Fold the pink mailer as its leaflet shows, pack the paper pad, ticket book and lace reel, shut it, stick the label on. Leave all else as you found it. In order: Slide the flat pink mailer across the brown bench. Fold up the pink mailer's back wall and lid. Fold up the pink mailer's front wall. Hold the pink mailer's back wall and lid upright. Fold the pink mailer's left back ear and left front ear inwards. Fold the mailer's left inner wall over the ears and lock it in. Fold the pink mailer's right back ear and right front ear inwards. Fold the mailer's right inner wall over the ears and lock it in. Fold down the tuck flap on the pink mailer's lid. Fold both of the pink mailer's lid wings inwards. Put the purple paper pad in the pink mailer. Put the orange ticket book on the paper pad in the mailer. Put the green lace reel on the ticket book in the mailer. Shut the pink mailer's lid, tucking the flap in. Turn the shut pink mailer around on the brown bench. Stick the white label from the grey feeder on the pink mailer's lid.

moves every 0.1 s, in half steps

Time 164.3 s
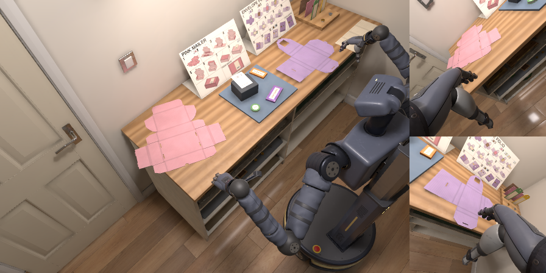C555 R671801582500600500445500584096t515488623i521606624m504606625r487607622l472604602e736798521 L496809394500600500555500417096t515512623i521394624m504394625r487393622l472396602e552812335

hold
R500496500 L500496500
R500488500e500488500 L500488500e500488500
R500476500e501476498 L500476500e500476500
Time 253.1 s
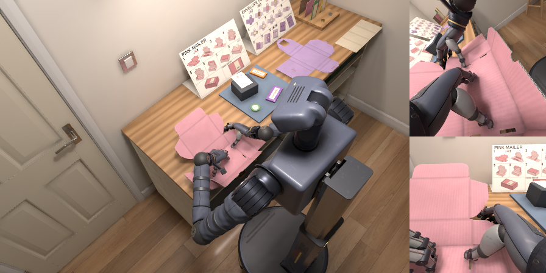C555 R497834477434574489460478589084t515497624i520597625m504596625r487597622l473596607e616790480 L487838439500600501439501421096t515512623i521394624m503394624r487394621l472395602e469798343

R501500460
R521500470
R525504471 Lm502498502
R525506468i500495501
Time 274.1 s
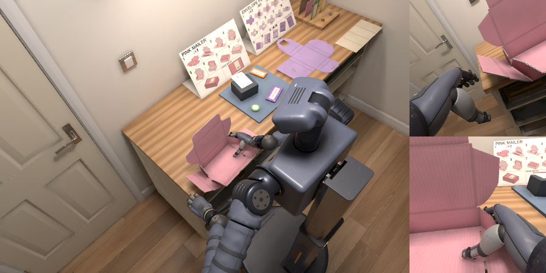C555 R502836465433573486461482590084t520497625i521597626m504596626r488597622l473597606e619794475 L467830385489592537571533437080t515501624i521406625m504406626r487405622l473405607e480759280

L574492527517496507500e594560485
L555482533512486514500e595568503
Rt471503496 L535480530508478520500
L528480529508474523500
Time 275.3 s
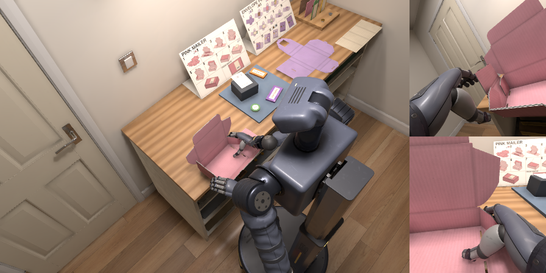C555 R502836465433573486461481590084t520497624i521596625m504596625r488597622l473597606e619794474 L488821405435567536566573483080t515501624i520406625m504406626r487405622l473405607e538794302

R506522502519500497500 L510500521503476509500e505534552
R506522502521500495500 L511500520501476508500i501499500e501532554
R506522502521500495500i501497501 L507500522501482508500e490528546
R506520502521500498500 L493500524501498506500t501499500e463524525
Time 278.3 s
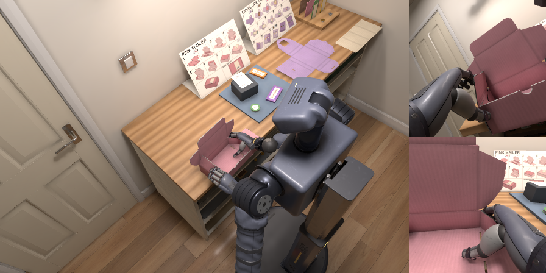C555 R502835465433574493462474589084t520497624i521595625m504596625r488597622l473597606e619795473 L486821416447562558552578464075t515499625i520410626m504408625r487412622l473410609e507797301

L495504514489528492500t500499500
Ri501497501 L495504514489530492500t500501500i501500500
Rt471500495 L495504514486526492500
L496506517479518492500
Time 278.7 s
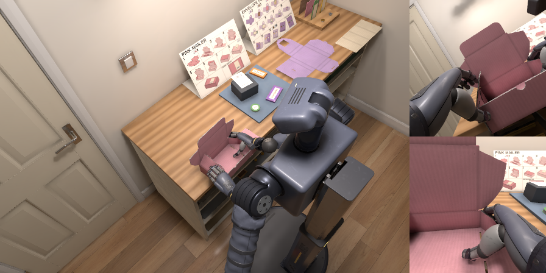C555 R502835465433574493462474589085t520497624i521596625m504596625r488597622l473597606e619795473 L486821418464570562547571447076t515500625i520409626m504408625r487413622l473411609e497792298

Rt470501495 L496508519471512492500
L496508519468512490500i501500500m500499500
L497510518467508492500
L496512517464500499500e468520546
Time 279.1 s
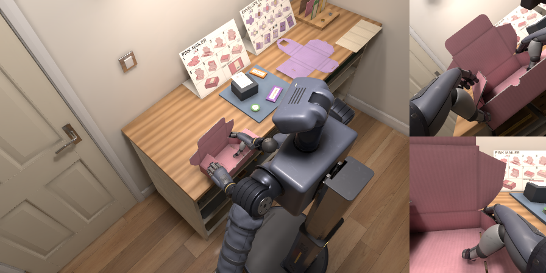C555 R502835465433574493462474589085t520497624i521597625m504596625r488597622l473597606e619795473 L486823420473584548546555430078t515501625i521408625m504407625r487413622l473411609e489793302

L499512516462496503500t500499500
Rt470502496 L499514516459494503500
L500514514461492504500
L498512510467492506500t500499500
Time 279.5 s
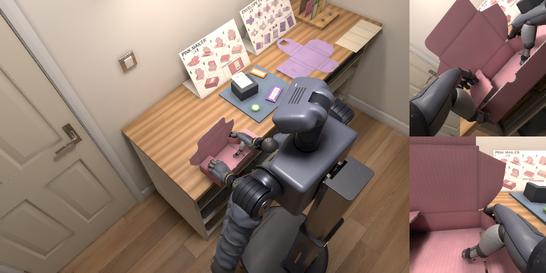C555 R502835465433574493462474589084t520497625i521596625m504596625r488597622l473597606e619795473 L486825422469592523548536420079t515502624i521408625m504407625r487413622l473411609e488800315

Rt470502495 L496512509471492507500
Rt471502495 L496514509471492507500
L497514508471492507500
Ri502496502 L497512508473492508500
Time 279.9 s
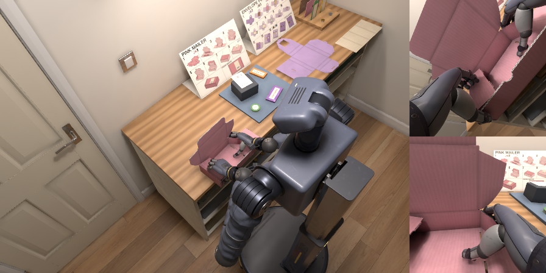C555 R502835465433574493462474589085t520497624i521597625m504596625r488597622l473597606e619795473 L485826423464593503551522417080t516503624i521409625m504407625r487413622l473411609e492806326

Rt471502496 L497512505475498504500
L497510493482512497500
R504526505511498495500i501494501 L497508483487526494500e459480474
Rt471503496i500493501 L498508479491532491500e449470462
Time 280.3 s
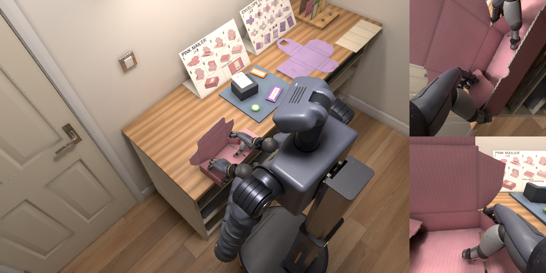C555 R502835465433574494462473589085t520497624i522597626m504596625r488597622l473597606e619795473 L486827421462592495543513411081t516502624i521408625m503404624r487412622l473411609e489805328

L497508481491532491500
Ri501495500 L495510487492532490500i500498500m501503501r500493500l499493497
L489510492494532488500i500498500
L486510495494532488500i500498500r501493500
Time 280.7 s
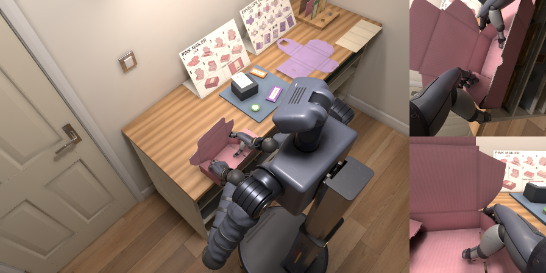C555 R502835465433574493462473589084t520497624i521595625m504596625r488597622l473597606e618795473 L485827419466594501521508403081t516501624i521407625m503403625r487406622l473408608e478798320

L483510496495532489500m502504501r501498500
L483510496495530489500
Rt471503497i501497501 L483510496495530489500r500501500
L485510497495532489500m501504501
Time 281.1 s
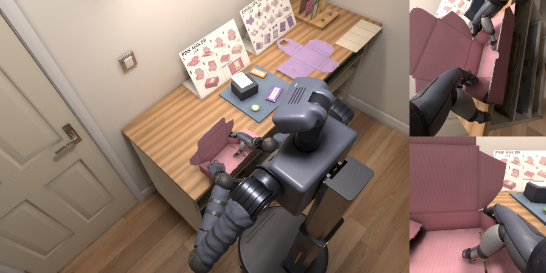C555 R502835465433574493462474589084t519497624i521595625m504596625r488597622l473597606e619795473 L482828418473596507498506400080t516501624i521406625m504404625r488404622l473408608e467788315

Rt472503496i501497501 L484508499494532488500t499495500i500505500m500506500r500505500l499506501
Rt471503495 L486508502491534489500m499500500
R505528503t472501495 L485508507488536489500i500505500r500505500l500504500
L486508510488536489500t500496500i500505500m500499500r499500500l500499499
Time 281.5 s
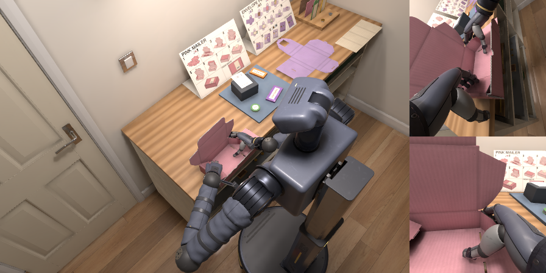C555 R502835465433574493462474589083t519499625i521596625m504596625r488597622l473597606e619795473 L480828418482598508473503404073t515496624i521410625m504405625r488409622l473416611e457778316

Ri501497501 L486506510489536488500t500496500i500499500
Rt472501496 L486506510489536488500t500496500i500499500r500499500l499497498
Rt472500496 L486506510490530490500t500496500l499497498
L493504507t500496500l499497498
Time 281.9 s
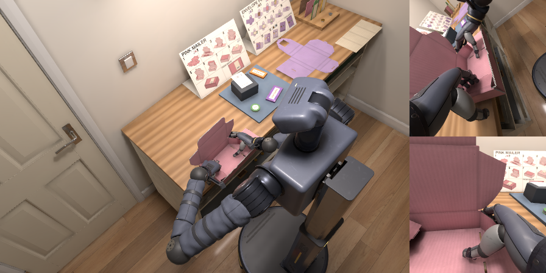C555 R502835465433574493462474589083t519499625i521597626m504596625r488597622l473597606e619795473 L478829420491600505450500414069t515492624i521409625m504405625r488408622l474417611e451773321

L498502503498504499500t500496500l499492498
Rt473499495i500496500 Lt500496500
Lt500496500
Rt473498495
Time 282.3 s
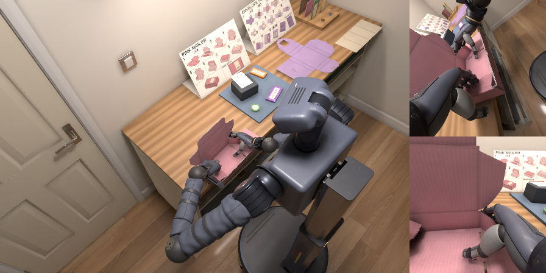C555 R502835465433574493462474589083t519498624i521596625m504596625r488597622l473597606e619795473 L478829420492600505448500415065t515487625i521409625m504405625r488408622l473410609e450773322

Rt474498496 Lt500497500
Lt500497500
Ri501497501
Lt500498500
Rt474497496i502498501 Lt500498500
Lt500498500
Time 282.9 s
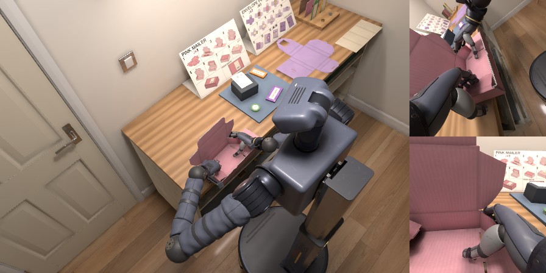C555 R502835465433574493462474589083t519498625i521596626m504596625r488597622l473597606e619795473 L478829420492600504448500415060t515483625i521409625m504405625r488408622l473409609e450773322

Rt474497495 Lt500498500
hold
Ri501497500 Lt500498500
Rt472497495
Lt500498500
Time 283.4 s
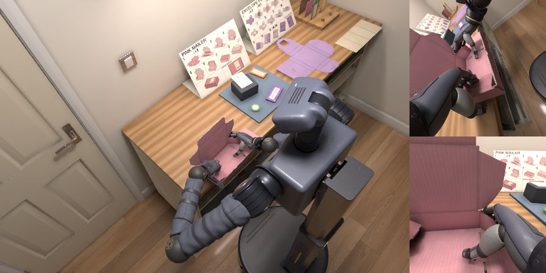C555 R502835465433574493462474589083t520498624i521595625m504596625r488597622l473597606e619795473 L478829420492600504448500415058t515480625i521409625m504405625r488408622l473409609e450773322

Rt471498495
hold
Rt470498495i501499501 Lt500499500
Lt500498500
hold
Rt471498495
Rt472498495 Lt499498500
Ri500497500
Rt472497495 Lt500498500
Lt500498500
hold
Lt500498500
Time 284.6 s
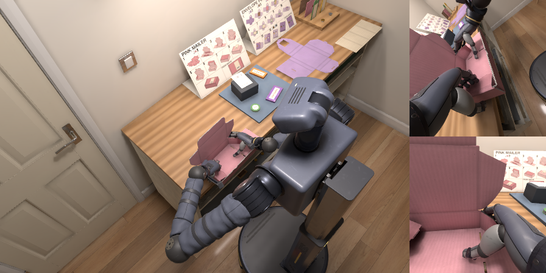C555 R502835465433574493462474589083t519498625i521596625m504596625r488597622l473597606e619795473 L478829420492600504448500415052t515474625i521409625m504405625r488408622l473409609e450773322

Lt500498500
Rt472496495
Rt472496494 Lt500498500
Rt472495494i501499501 Lt500498500
Lt500498500
Rt471496494 Lt500498500
Rt470497494 Lt500498500
Ri502497500 Lt500498500
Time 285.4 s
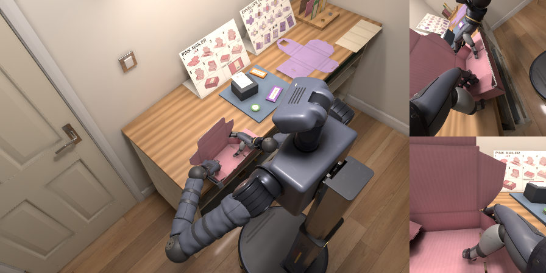C555 R502835465433574493462473589084t519498624i521597626m504596625r488597622l473597606e619795473 L478829420492600504448500415048t515470625i521409625m504405625r488408622l473409609e450773322

Rt471497494
Ri502497500 Lt500498500
hold
Lt499502500
Rt472497494 Lt500497498i500505500m500502500r500501500
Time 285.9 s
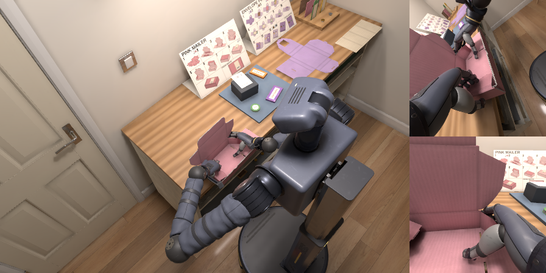C555 R502835465433574493462474589083t519498624i521596625m504596625r488597622l473597606e619795473 L478829420492600504448500415047t515469625i521409625m504405625r488408622l473409609e450773322

hold
Ri501499501 Lm500502500
Rt474497495 Li500503501r500501500
Rt475497495 L498504503498502499500
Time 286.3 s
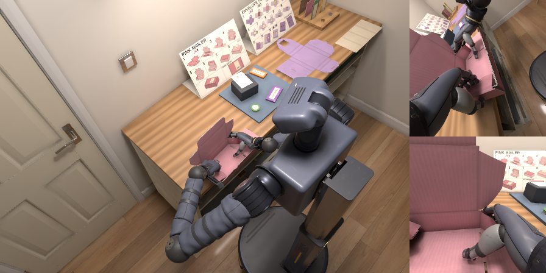C555 R502835465433574493462474589084t519498624i521597625m504596625r488597622l473597606e619795473 L478829420492600504448500415042t516466623i521411625m504407625r488410622l473409609e450773322

Rt477497496 L494504513491512499500
Rt477497496 L490504522484522499500r500501500
Rt478497496 L488504528481526499500
Rt479497497i501496501 L489504526483524500500t500497500
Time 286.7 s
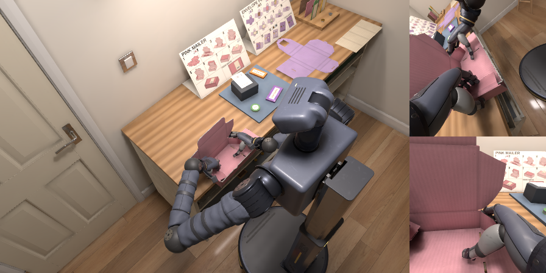C555 R502835465433574494462473588084t520498624i521597625m504596625r488597622l473597606e619795473 L476829424493600495435492424043t516468623i521412626m504407625r488410622l473409609e448774331

Rt478497497 L490504518490516500500t500496499r500501500
Rt479497497 L493504507496506499500t500493498m500501500
Ri500496500 L493506503t499492498i500502500r500501500
Rt477498496 L492508501t499492498i500503500r500502500
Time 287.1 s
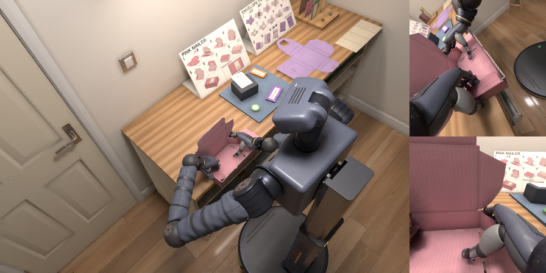C555 R502835465433574494462473588084t521498624i522596625m504596625r488597622l473597606e619795473 L475830424493599492432489428042t517467623i521412626m504408625r488411622l473409609e448774335

R503526502 L491508503t499492498i500505500m500501500
Rt477498497 L491508503t499492498i499506500m500502500r500502500
Rt480498498 L493508503t500492497i499507500r500502500l500501500
Rt481499498 L494508501t500491497i499507500m500503500r500502500
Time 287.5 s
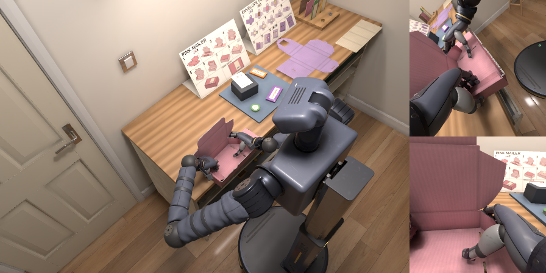C555 R502835465433574494461473588083t521498624i521596625m504596625r488597622l473597606e619795473 L474831424493599492432489428035t516463622i521414626m504410625r488414622l473411609e448775335

L496508499t500491497i499507500r500502500
Rt480499498 L496508499t500491497i500508500m500502500r500502500l499502501
Rt480500498 L497508500t500490497i500508500m500502500r500503500
Rt479500498i500498501 L497508500t500490497i500509499m500503500
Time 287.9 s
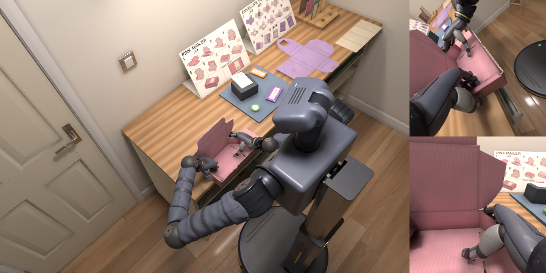C555 R502836465433574493461473588083t521498624i521596625m504596625r488597622l473597606e619795473 L473832424493599492432489428029t516459621i521417626m504412625r488417622l472412610e448775334

Rt479500498 L497508500t500490497r500503500l500499500
Rt479501498 Lt501488496i499509499m500503500r500503500
Ri500496501 L499506502t501487495i499509499m500504499r500503500
Rt479501498 L499508502t501486495i499511499r500503500
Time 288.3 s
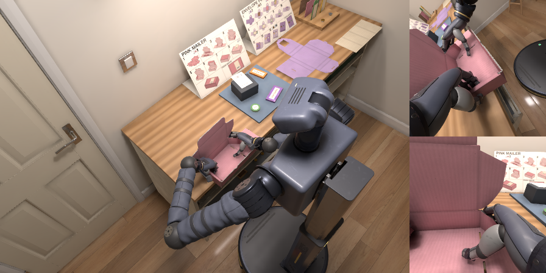C555 R502835465433574494461473588084t521498624i521598625m504596625r488597622l473597606e619795473 L473833423493599492432489428022t516456621i521421625m504417625r488420622l472412610e448775334

L499508502t501485494i500511498m500504499r500503500
Ri500495501 Lt501484493i500511498m500503500r500503500
Rt479502499 L500506503t502484493i500511498m500503500r500503500
Lt502483492i500511498m500503500r500501500
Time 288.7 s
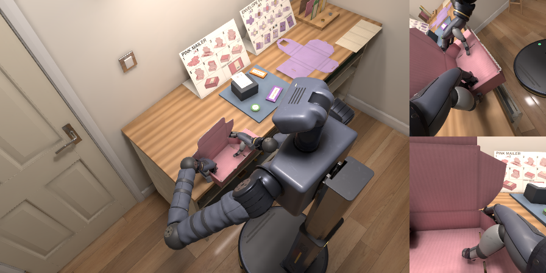C555 R502835465433574494461473588083t521498624i521597625m504596625r488597622l473597606e619795473 L472833423493599492432489427016t516454621i521424625m504421624r488424622l472412610e448775334

Ri500495501 Lt502482492i500512498m500503500
Rt478502498 Lt502481492i499513498m500503500r500501500
Rt478501498 Lt502481491i499514498r500503499
Ri501494501 Lt502479490i499515497m500503500r500504499
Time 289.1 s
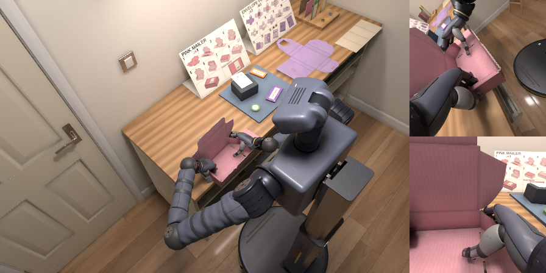C555 R502835465433574493461473588083t520499625i520597625m504596625r488597622l473597606e619795473 L472833423493599492432489427012t516452621i521426625m504424624r488425621l472412610e448774334

Rt477501498 Lt502478489m500503499r500504499
Lr500503500
Rt476500497 Li500514497
hold
Rt476500496 Lm500501500r500501500
Rt475500496 L502510504
Rt475499496 L500514503
